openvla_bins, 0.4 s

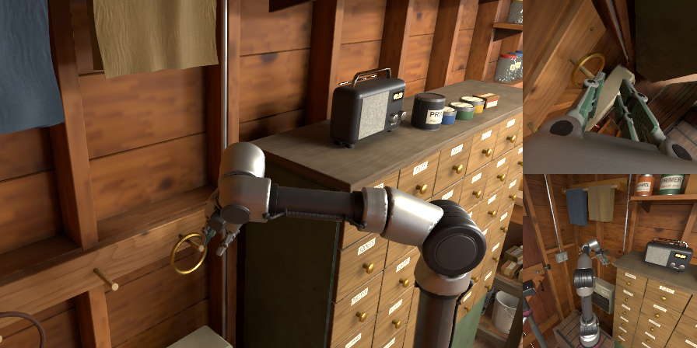R -98 146 1050, -26 63 73, 84 52 -15, 28. Camera 924, 3 -92 -39

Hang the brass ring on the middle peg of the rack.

82 111 119 88 162 173 63
